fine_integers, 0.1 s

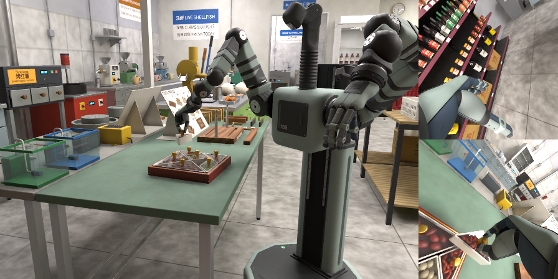R 404 -357 133, 1 -1 -100, 34 -94 2, 6, tips 13 27 104, 13 52 105, 6 38 53, -8 36 47. L 502 450 263, 1 0 -100, -100 -8 -1, 81, tips 13 10 103, 18 -89 104, 3 -89 105, -11 -90 102. Base. Camera 1069 806 411, -55 -80 -23, -82 57 0
40365,-35652,13301,30801,5446,140,565,1282,2671,10434,1324,5158,10528,574,3834,5251,-849,3569,4650,50214,45022,26316,-23096,21255,-155,8060,1262,1029,10332,1775,-8900,10427,333,-8949,10526,-1056,-9013,10209,0,0,0

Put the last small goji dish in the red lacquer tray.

40992,-30320,13266,30590,6517,129,0,1349,3894,10096,1497,4020,10132,573,3836,5241,-847,3573,4642,50197,44999,26340,-23093,21257,-160,8060,1259,1028,10332,1776,-8900,10427,333,-8949,10526,-1057,-9013,10209,3,-6,2
